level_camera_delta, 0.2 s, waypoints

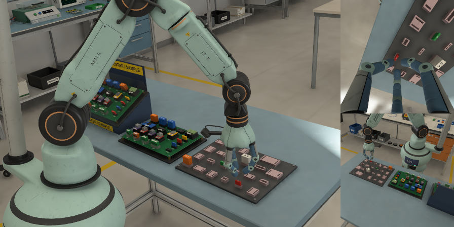R 135 678 1029, 0 100 0, 69 -1 72, 20, tips 0 -18 147, 16 9 147, -16 9 147. Base. Camera 740, -4 43 90, 100 9 0

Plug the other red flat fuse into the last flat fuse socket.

R500530500500497500501t500500500i500500500m500500500 B500500500
